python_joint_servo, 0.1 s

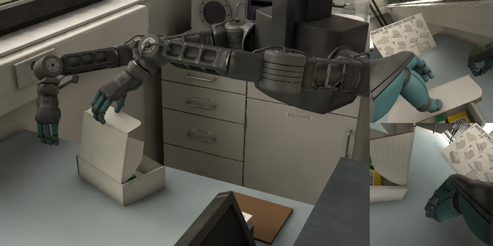R joints 79 37 -66 43 101 -73 -56, 711 -343 104, 0 0 -100, 58 82 -1, 0, tips 15 43 124, 21 54 126, 4 50 125, -13 51 122. L joints 105 2 -96 73 69 -64 91, 621 -161 237, 7 -34 -94, -100 -9 -4, 51, tips 16 -15 124, 21 -80 125, 4 -80 125, -12 -81 122. Torso joints 270. Base. Camera 1294 1048 859, -55 -71 -43, -79 62 -1
right.servo_j([1.371, 0.654, -1.151, 0.746, 1.762, -1.266, -0.970])
right.gripper.move(0.000)
right.move_thumb(0.015, 0.043, 0.124)
right.move_index(0.021, 0.054, 0.126)
right.move_middle(0.004, 0.050, 0.125)
right.move_ring(-0.013, 0.051, 0.122)
left.servo_j([1.834, 0.038, -1.675, 1.275, 1.208, -1.117, 1.581])
left.gripper.move(0.051)
left.move_thumb(0.016, -0.015, 0.124)
left.move_index(0.021, -0.080, 0.125)
left.move_middle(0.004, -0.080, 0.125)
left.move_ring(-0.012, -0.081, 0.122)
torso.move(0.270)
base.move(0.000, 0.000, 0.000)

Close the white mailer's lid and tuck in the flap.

right.servo_j([1.370, 0.656, -1.152, 0.750, 1.762, -1.266, -0.968])
right.move_thumb(0.015, 0.046, 0.123)
right.move_index(0.021, 0.052, 0.125)
right.move_middle(0.004, 0.048, 0.124)
left.servo_j([1.857, 0.003, -1.708, 1.333, 1.181, -1.206, 1.628])
left.gripper.move(0.052)
left.move_thumb(0.015, -0.013, 0.124)
left.move_index(0.021, -0.081, 0.125)
